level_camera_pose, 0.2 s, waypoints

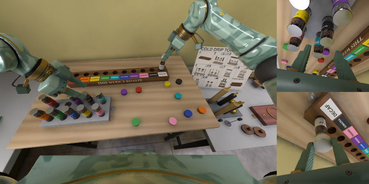R 151 308 449, -34 93 16, -41 1 -91, 36. L -232 313 219, 41 90 12, -27 -1 96, 49. Base. Head 0 56. Camera 452, 0 83 56, 100 0 0
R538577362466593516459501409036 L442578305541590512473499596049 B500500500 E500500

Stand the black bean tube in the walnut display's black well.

R538580363466593516459501409027 L441583305
